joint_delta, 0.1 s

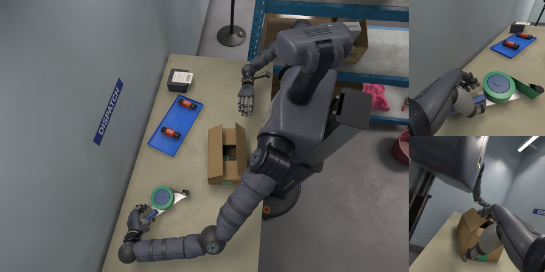R joints 11 72 -56 124 150 -53 -101, 206 -114 148, -33 69 -64, 1 68 73, 96, tips 15 -12 123, 21 106 124, 4 106 126, -13 106 122, -28 105 102. L joints 24 57 -8 53 102 -86 -46, 473 507 86, -23 -46 -86, -89 45 0, 45, tips 15 -17 124, 21 -76 126, 4 -77 126, -13 -77 122, -27 -79 109. Torso joints 693. Base. Camera 132 497 1164, 21 -36 -91, -92 -38 -7

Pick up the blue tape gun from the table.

R501499500500500500501500t500500500i500500500r500500500l500500500 L516490492470491498480501t499500500i500501500m500500500r500500500l500500500 B500500500
